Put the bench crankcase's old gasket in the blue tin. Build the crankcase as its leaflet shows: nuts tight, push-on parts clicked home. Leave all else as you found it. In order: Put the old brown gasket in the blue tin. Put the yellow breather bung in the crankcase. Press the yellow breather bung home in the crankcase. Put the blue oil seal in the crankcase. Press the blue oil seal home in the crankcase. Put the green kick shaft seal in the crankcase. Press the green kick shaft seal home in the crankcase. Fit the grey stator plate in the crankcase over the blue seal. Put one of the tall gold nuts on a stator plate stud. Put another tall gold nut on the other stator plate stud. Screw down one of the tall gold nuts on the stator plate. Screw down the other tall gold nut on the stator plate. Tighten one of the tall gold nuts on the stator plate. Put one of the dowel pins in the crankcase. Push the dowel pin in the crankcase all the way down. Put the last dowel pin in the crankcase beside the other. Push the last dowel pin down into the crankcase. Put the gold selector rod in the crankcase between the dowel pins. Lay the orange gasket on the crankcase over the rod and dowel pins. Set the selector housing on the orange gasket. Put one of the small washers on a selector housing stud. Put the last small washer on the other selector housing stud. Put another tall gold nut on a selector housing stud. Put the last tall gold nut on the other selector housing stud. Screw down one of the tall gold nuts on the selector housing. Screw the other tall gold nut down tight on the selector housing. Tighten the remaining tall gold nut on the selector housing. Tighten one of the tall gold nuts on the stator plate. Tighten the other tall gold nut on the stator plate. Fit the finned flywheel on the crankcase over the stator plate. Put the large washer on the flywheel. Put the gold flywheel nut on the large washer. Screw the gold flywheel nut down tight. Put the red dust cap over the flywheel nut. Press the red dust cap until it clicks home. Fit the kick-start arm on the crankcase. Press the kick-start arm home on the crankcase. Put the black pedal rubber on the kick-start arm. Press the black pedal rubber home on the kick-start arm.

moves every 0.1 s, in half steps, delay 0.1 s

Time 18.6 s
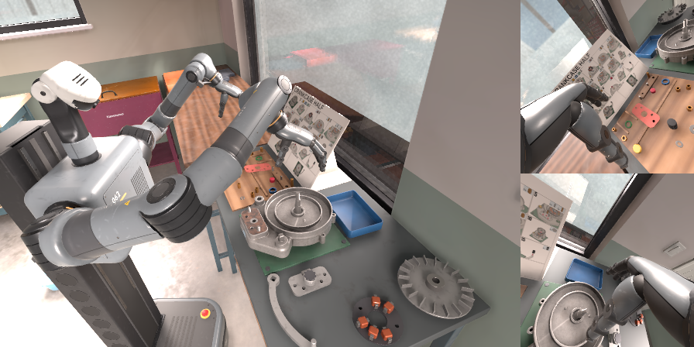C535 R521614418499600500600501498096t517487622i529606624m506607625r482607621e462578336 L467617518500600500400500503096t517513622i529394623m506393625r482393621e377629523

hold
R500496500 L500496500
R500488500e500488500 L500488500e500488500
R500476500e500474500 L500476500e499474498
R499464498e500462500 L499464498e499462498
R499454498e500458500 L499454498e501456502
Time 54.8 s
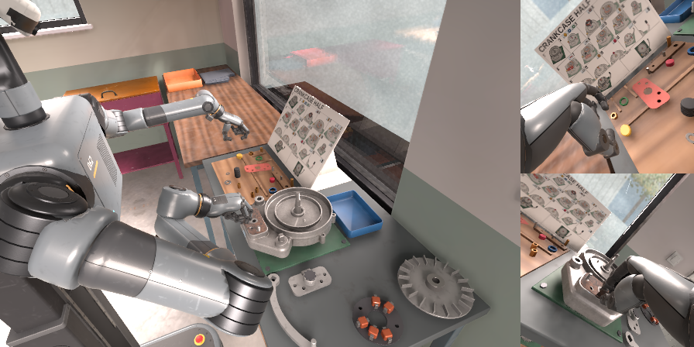C535 R477649401533594512588465532000t516540623i524554624m506553625r487541558e486603311 L464651525499600499403499477022t517480608i526427609m506456575r487460567e363600477

R503482501
R503478501
R503476501t503518492i499490496r500501499
R503472501
R500466500 L499498498
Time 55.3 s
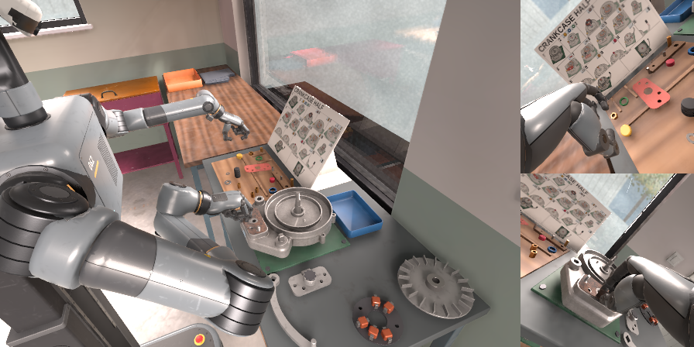C535 R477647401532594511588466532000t516539623i524556625m506554626r487542557e487603310 L464651525499600499403499477022t517480608i526427609m506456575r487460567e363600477

R500466500
hold
hold
R497472499
hold
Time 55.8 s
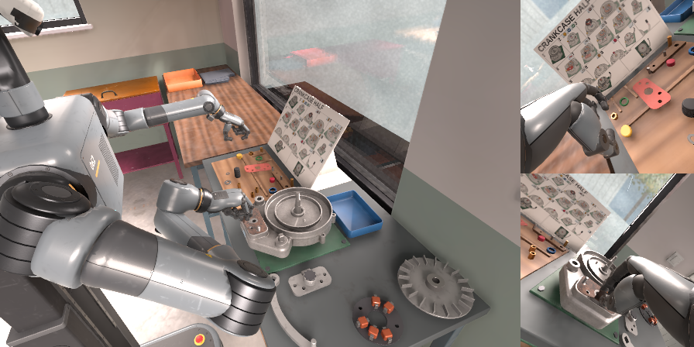C535 R477646401531594511589467532001t516538623i524557625m506554627r486543557e487603310 L464651526499600499403499477022t517480608i526427609m506456575r487460567e363600477

Rt504530486i499483492m500483489
Rt506536482i498479491m500480487
Rt506536481
R500470500i498480491
R500468500t506536480i498480490m500481487e509484506
R501466502e509484506
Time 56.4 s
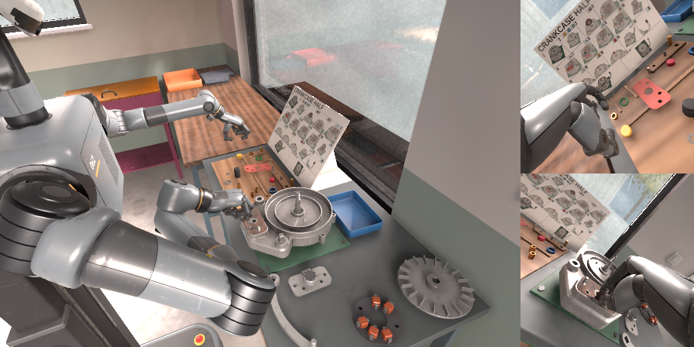C535 R477646401531594511589467532000t516538623i524556625m506553626r486543557e487602310 L464651526499600499403499477022t517480608i526427609m506456575r487460567e363600477

R503464501
R503464501
R504462502
R506462501
R507460503
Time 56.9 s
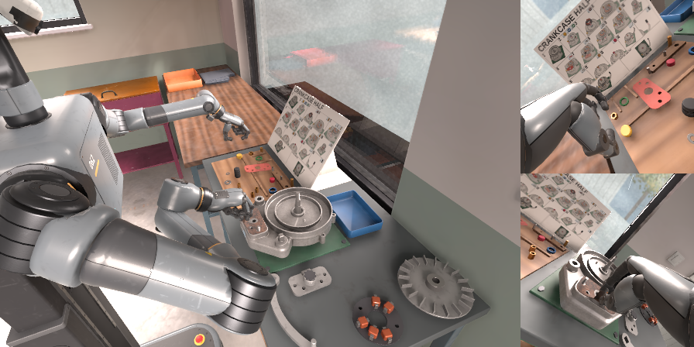C535 R478646401530595511589468532000t516537624i524556625m506553626r486543557e487601310 L464651526499600499403499477022t517480608i526427609m506456575r487460567e363600477

R507458503
R508458502
R509458504
R509456504
R510456505
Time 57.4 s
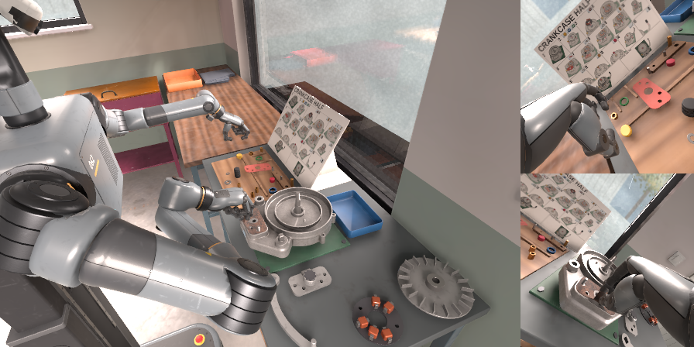C535 R478645401529595510589469532001t516536624i524555625m506552627r486543557e487601310 L464651526499600499403499477022t517480608i526427609m506456575r487460567e363600477

R512454504
R512454504
R512454504
hold
hold
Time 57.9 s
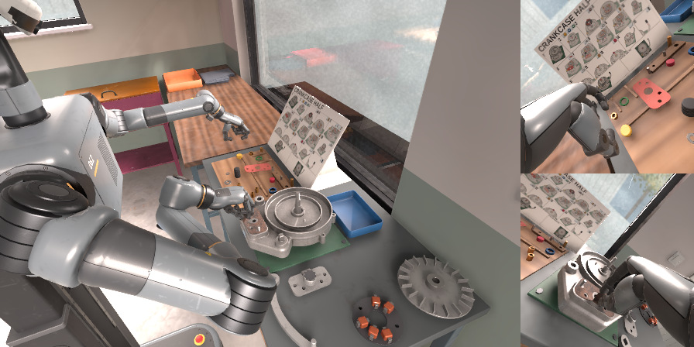C535 R479641402531594512589467531000t516537623i524547621m506550625r486543557e488600310 L464651525499600499403499477022t517480608i526427609m506456575r487460567e363600477

Rt507534482i499488495
Rm500487492
Ri499487494
Rt507532483m500487492
R494502499498500504500t505522490i500494497m500494495r500499502
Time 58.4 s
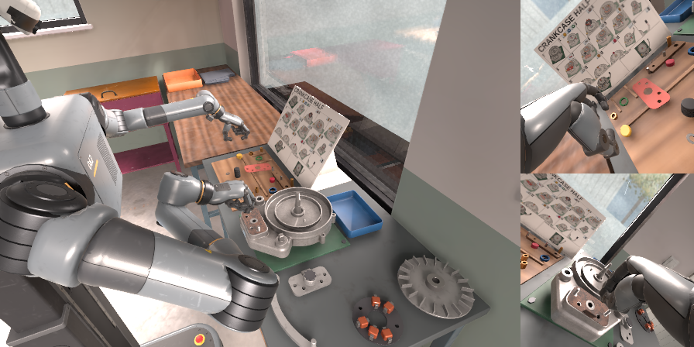C535 R480639402534593512588464531000t515543622i524549623m506548623r486543557e488599311 L464651525499600499403499477022t517480608i526427609m506456575r487460567e363600477

R491506496497498507500t502500499i501509501m500509500r500499505
R488510496495498510500t502484502i502519503m500518502r500497507
R487512494494500513500t501482501i502517502r500498507
R488510496495500510500t500484501i501513501m500514502r500499505
R492508498497500507500r500500504
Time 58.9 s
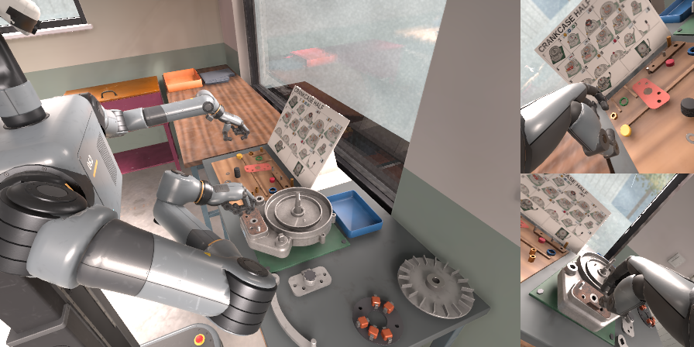C535 R477642401526596509590473534019t517529624i525565625m506564625r487540564e487601310 L464651525499600499403499477022t517480608i526427609m506456575r487460567e363600477

R494504499499500506500t500498500i500501500m500503500
R496502498498500504500r500500501
hold
hold
hold
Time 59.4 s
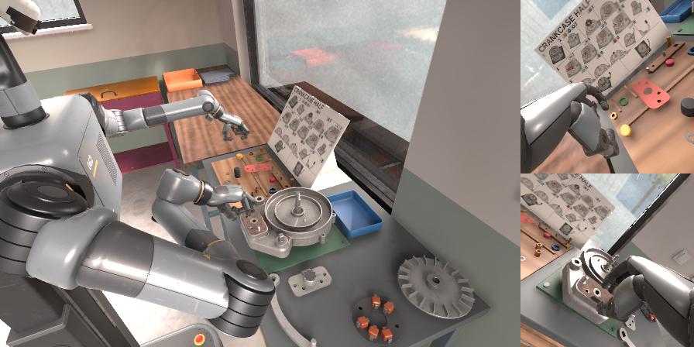C535 R475643401522597507591477534026t516525624i525568625m506568625r487540567e487602310 L464651525499600499403499477022t517480608i526427609m506456575r487460567e363600477

R502510499
R504520500501500502500e501500497
R507526500e501500497
R507528500e498504497
R504524500e497504499
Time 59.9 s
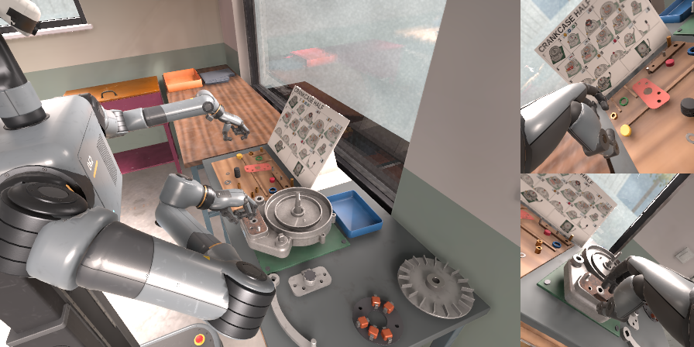C535 R477648401522597507591477534026t516525624i525568625m506568625r487540567e487602309 L464651525499600499403499477022t517480608i526427609m506456575r487460567e363600477

R503518501499500503500
R501510502
R501506502
R500504500
hold
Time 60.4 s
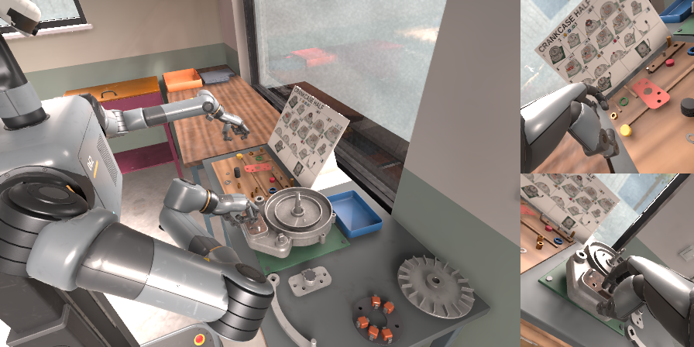C535 R477652401521598507592478534026t516525624i525568625m506568625r487540567e487603309 L464651525499600499403499477022t517480608i526427609m506456575r487460567e363600477

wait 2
Rt500505500i500495500m500494500
hold
Rt500505500i499495500m500494500
Rt500504500i499494500m500494500
Rt500504500i499495500m500497500
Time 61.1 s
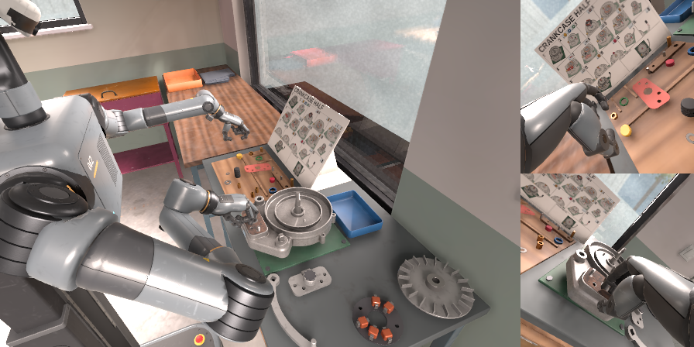C535 R477652401521598507592478534016t517530624i525563625m506563625r487540567e487603309 L464651525499600499403499477022t517480608i526427609m506456575r487460567e363600477

Rt500504500i499494500m500500499
Rt500504500i499494500
Rt500504500i499494500
Rt500504500i499494499
Rt500505500
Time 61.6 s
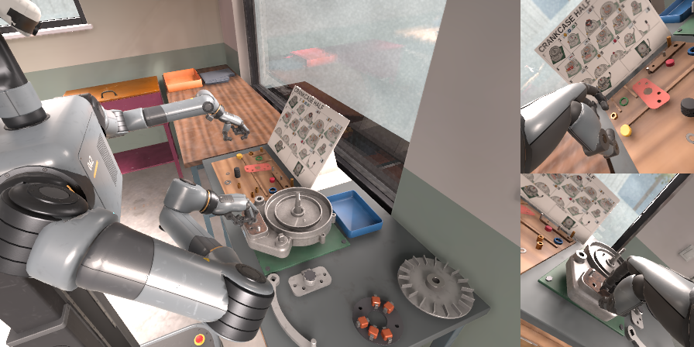C535 R477651401521598507592478534007t517536624i524556626m506562624r487540567e487603309 L464651525499600499403499477022t517480608i526427609m506456575r487460567e363600477

Rt500505500
Rt501506498i499494498m500498499
Rt501507497i499493497m500497499r500500498
Rt501508497i499490497m500496499
Rt501509497m500496499r500500497
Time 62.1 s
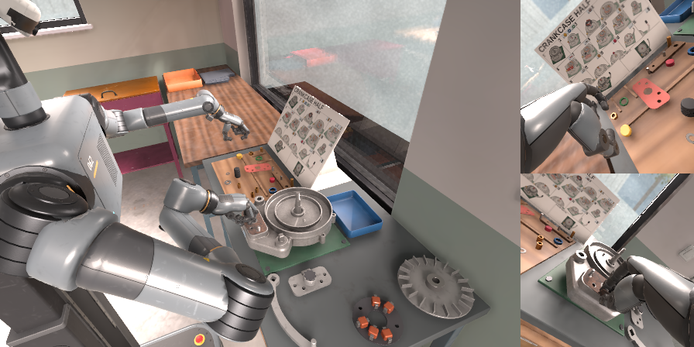C535 R477651401521598507592478534002t517539623i524555625m506560623r487540566e487603309 L464651525499600499403499477022t517480608i526427609m506456575r487460567e363600477

Rt501509497i499489497
Rt501510497r500501498
Rt502511496i499489496m500498499r500501498
hold
R500500500t502513495i499487495m500498499
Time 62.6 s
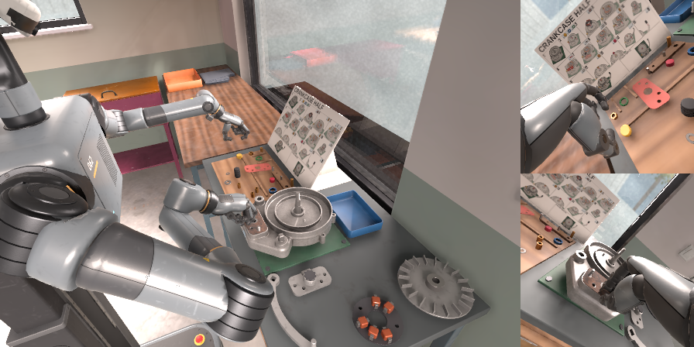C535 R477651401521598507592478534000t516540623i524554626m506556622r487541563e487603309 L464651525499600499403499477022t517480608i526427609m506456575r487460567e363600477

R502494499
R503490501500500500500t502514495i499486495m500497499r500500499
R503490501t503515495
R500488500
R500488500t503517494i499487495m500496499
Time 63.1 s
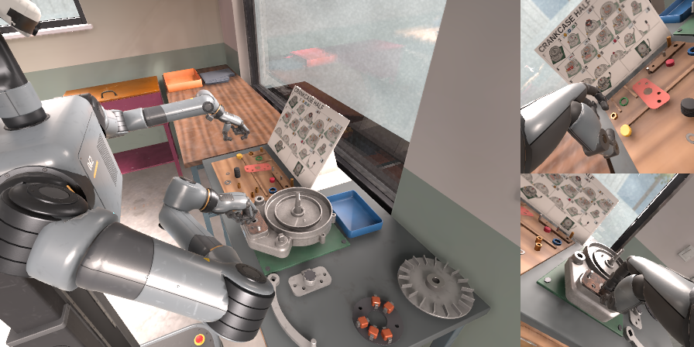C535 R477650401521598507592478534000t516540623i524553626m506555622r487541561e487602309 L464651525499600499403499477022t517480608i526427609m506456575r487460567e363600477

R501486502t503518493i499486495m500495498r500500499
R501482502t503520492i499485494m500494497
R500480500
R498480501t504523491i499484494m500494497
R498480501t504525490r500501499
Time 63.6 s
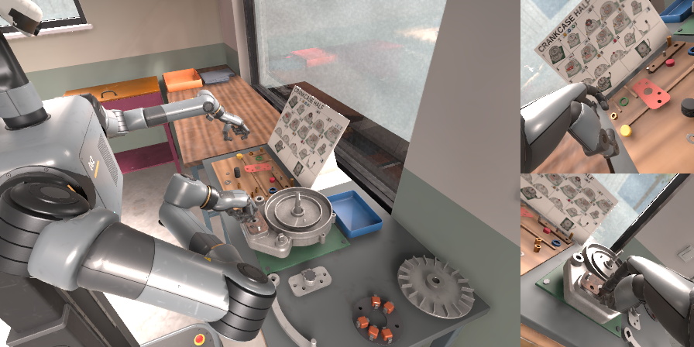C535 R478648401520598506592479534000t516539624i524552626m506555623r487541560e487602309 L464651525499600499403499477022t517480608i526427609m506456575r487460567e363600477

R498478501t505526488i499483493m500494496
R498476501
R498474501502500496500t505529487i498481492m500493496
R498474501
R497472499t505530486i498479491m500491495r500500499
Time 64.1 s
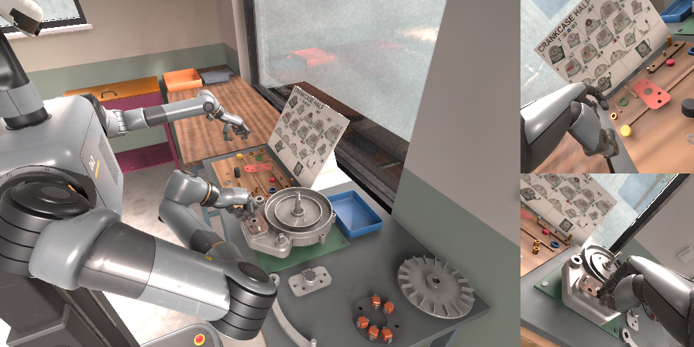C535 R478646401520598506592479533001t516538624i524555626m506555624r487542560e487602309 L464651525499600499403499477022t517480608i526427609m506456575r487460567e363600477

R497472499t505531485i498478491m500490494
R496474498e506486506
R496470498t506531484i498476490m500488492r500500499
R493472497
R495494496t506525486i499484491m500490494
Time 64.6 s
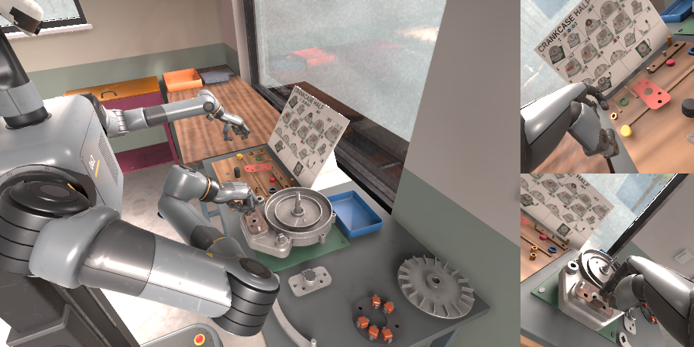C535 R479640402521597508592477533000t514547621i524550625m506554622r487542558e489599309 L464651525499600499403499477022t517480608i526427609m506456575r487460567e363600477

R502498499t507526486i499483491m500489494
R504498500
Rt507527485m500488493r500501499
R499500498i499482491m500487493
Rt508527484
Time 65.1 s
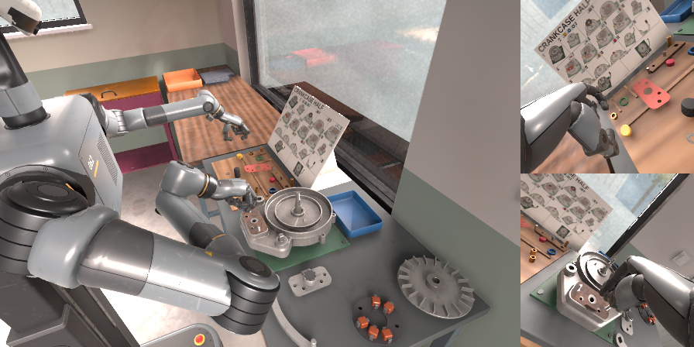C535 R479639402521597507592478534000t514549620i524551624m506555623r487542558e489599309 L464651525499600499403499477022t517480608i526427609m506456575r487460567e363600477

R500500500t506520488i499487493m500491495r500499501
Rt503501497i500501499m500501499r500499504
Rt501481502i501514501m500511502r500498507
Rt500476503i501512501m500513503r500500507
Rt500478503i501514501r500499505
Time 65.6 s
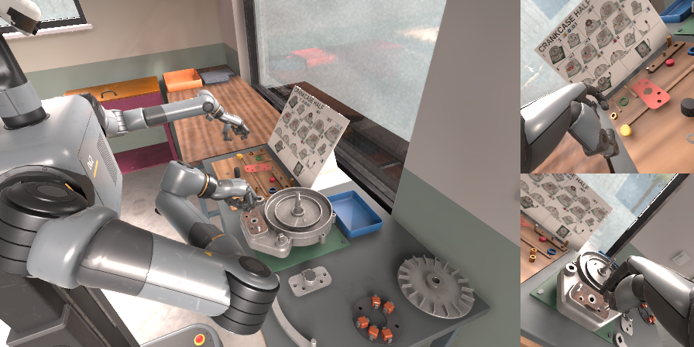C535 R479639402521597507592478534001t515542620i524558625m506560623r487541562e489599310 L464651525499600499403499477022t517480608i526427609m506456575r487460567e363600477

Rt500489501m500505501r500499503
Rr500499502
Rt501500501
Rt501500501
Ri500499500
R494508499502500499500t501501500i500499499m500499499
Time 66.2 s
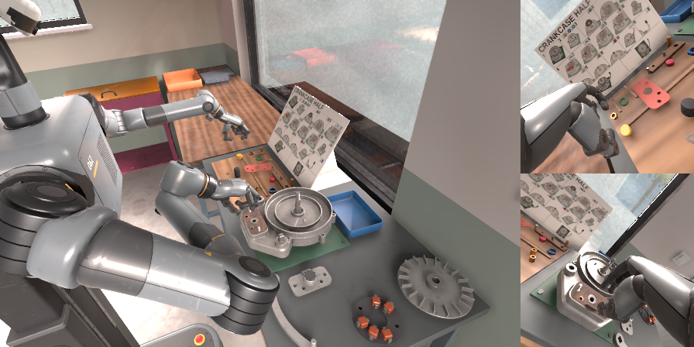C535 R479639402521597507592478534026t516526623i525568625m506568625r487540567e489599310 L464651525499600499403499477022t517480608i526427609m506456575r487460567e363600477

R488518496502500496500t501501500
R488530496501500494500
R492538498
R497536499501500497500
R503530501
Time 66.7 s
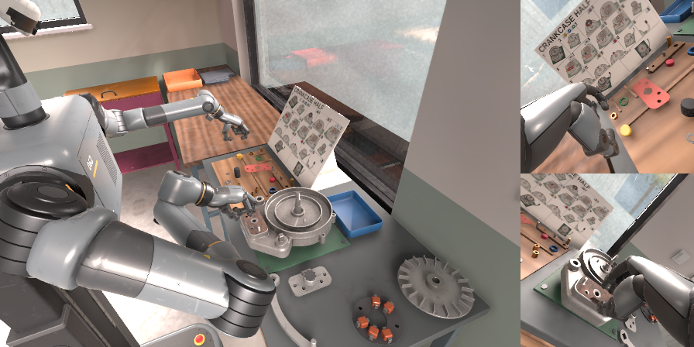C535 R477646401524597508591475533024t517526623i525567624m506567624r487540567e487603310 L464651525499600499403499477022t517480608i526427609m506456575r487460567e363600477

R506522501e500500500
R506512501e503496501
R503506501
hold
hold
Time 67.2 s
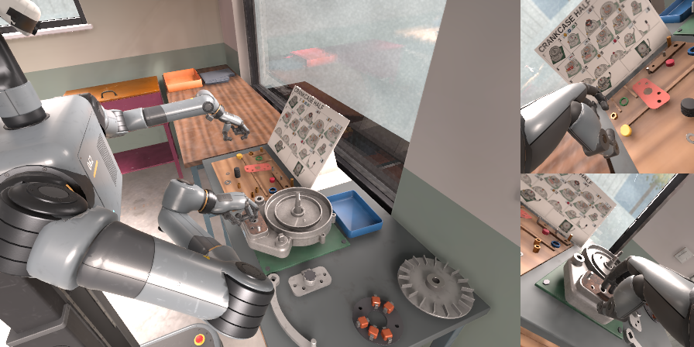C535 R477650401525597508591474533024t517527623i525567624m506567624r487540567e487603310 L464651525499600499403499477022t517480608i526427609m506456575r487460567e363600477

hold
Rt500504500i500496500m500496500
hold
Ri500496500m500496500
Rt500503500i500495500m500496500
Rt500503500m500496500
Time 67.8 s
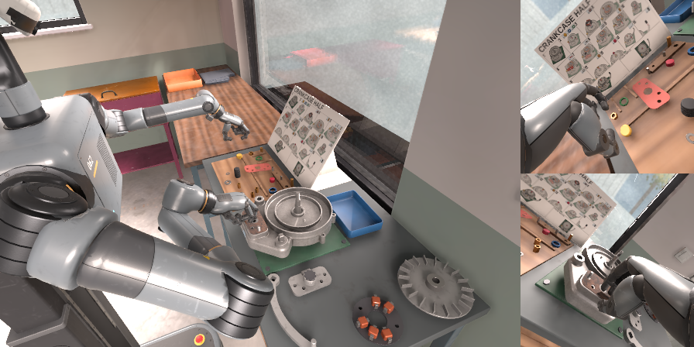C535 R477650401525597508591474533015t517531623i525563625m506562624r487540567e487603310 L464651525499600499403499477022t517480608i526427609m506456575r487460567e363600477

Rt500503500i500495500m500496500
Rt500503500i500495500m500495500
Rt500503500i500495500m500495500
Rt500503500i500495500m500495500
Rt500503500i500495500m500495500
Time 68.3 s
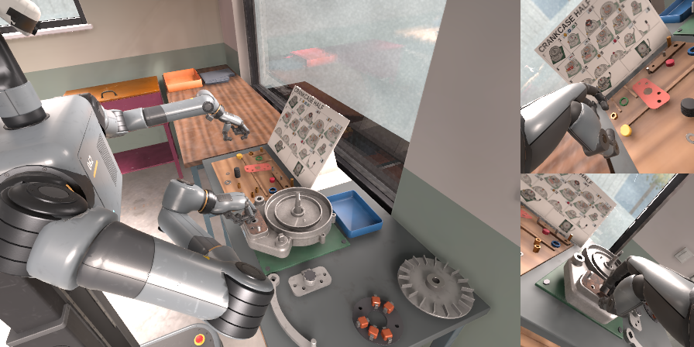C535 R477650401525597508591474533004t517535623i524555625m506555624r487540567e487603310 L464651525499600499403499477022t517480608i526427609m506456575r487460567e363600477

Rt500503500m500496500
Rt500504501i500499500m500501500
Rm500501500
Rt501507498i500494498m500495498r500500499
Rt502519492i499487495m500488495r500500497
